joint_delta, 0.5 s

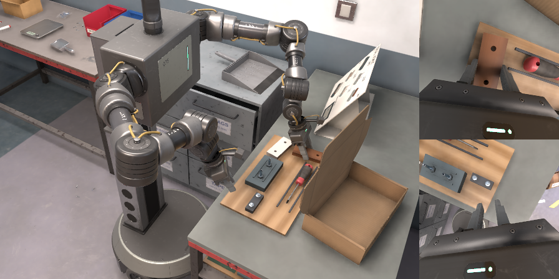R joints 103 47 -107 136 -64 -20 -37, 462 -222 144, 36 23 -90, 53 -85 0, 26. L joints 90 21 -114 94 -59 -26 -17, 612 169 27, 43 1 -90, 3 -100 0, 49. Torso joints 775. Base. Camera 813 -1037 1114, -35 66 -66, 88 47 0

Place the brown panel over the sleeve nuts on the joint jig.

R500500500500500500500500 L556547503568534524331489 B500500500
